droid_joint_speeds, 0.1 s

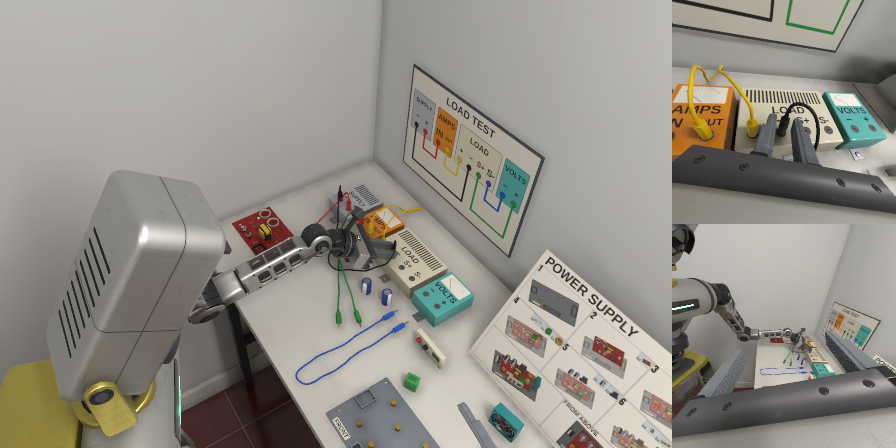R joints 51 36 -13 93 -49 87 -68, 424 -140 1271, -17 98 -7, 90 18 40, 110. L joints 10 27 15 86 -142 41 -15, 571 464 924, 89 8 -46, 9 -100 0, 21. Torso joints 475. Base. Camera 253 -402 1961, 14 68 -72, 98 -20 0

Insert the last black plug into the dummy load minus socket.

[0.00, 0.00, 0.00, 0.00, 0.00, 0.00, 0.00, 0.00, 0.00, 0.00, -0.01, -0.05, 0.02, -0.05, -0.03, 0.80, 0.000, 0.000, 0.000, 0.00]
